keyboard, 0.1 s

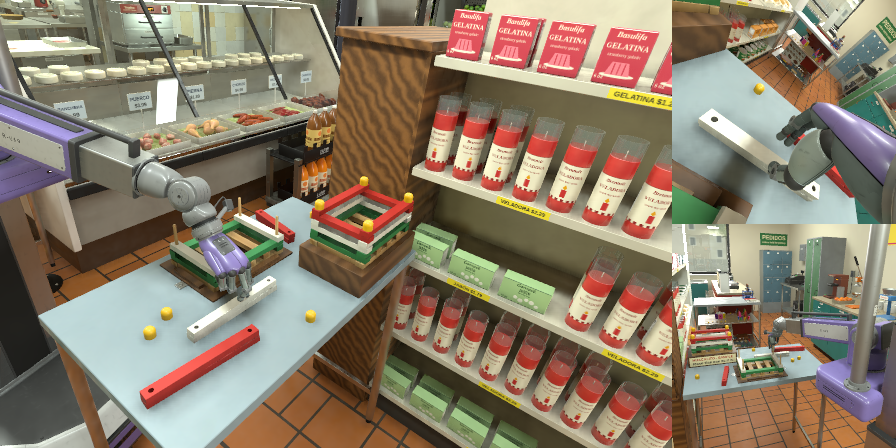R -169 590 690, 0 100 0, 81 0 -59, 33, tips 15 24 122, 24 71 123, 7 71 123, -8 32 78, -18 32 71. Base. Camera 656, 5 50 86, 100 -9 0

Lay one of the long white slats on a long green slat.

> f5 x1
